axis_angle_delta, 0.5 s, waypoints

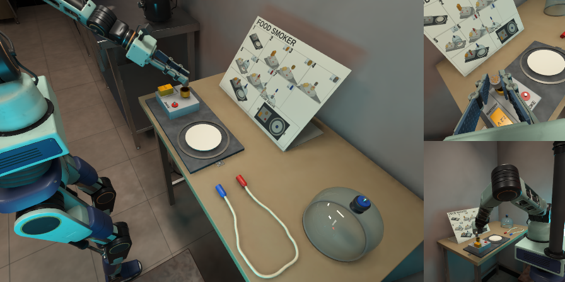R 494 55 137, 68 -45 -58, -56 -83 -1, 25. Base. Camera 204 -604 586, 37 56 -74, 86 -51 4

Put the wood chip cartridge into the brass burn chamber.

position: -0.4 -0.3 -0.3; rotation: -0.07 0.12 -0.99 0.8; gripper: 1.6
base: 0.0 0.0 0.0
